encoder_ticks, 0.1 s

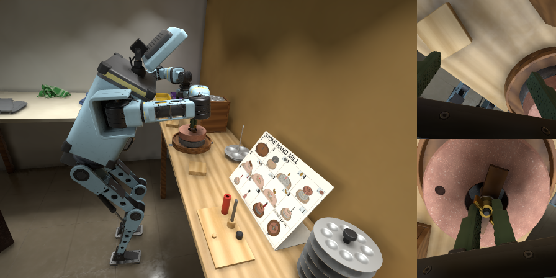R joints 124 0 -94 91 -83 85 -37, 423 85 931, -1 0 -100, -79 -61 0, 16. L joints 122 72 -84 131 97 -96 -83, 380 311 965, 0 0 -100, 61 -80 0, 110. Torso joints 393. Base. Camera 230 -1137 1476, 21 87 -45, 98 -18 11
3462,2048,976,3083,1100,3020,1623,16,3432,2864,1091,3535,3151,953,1101,110,393,0,0,2048

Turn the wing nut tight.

3462,2048,976,3083,1100,3021,1618,27,3432,2864,1091,3535,3151,953,1101,110,393,0,0,2048
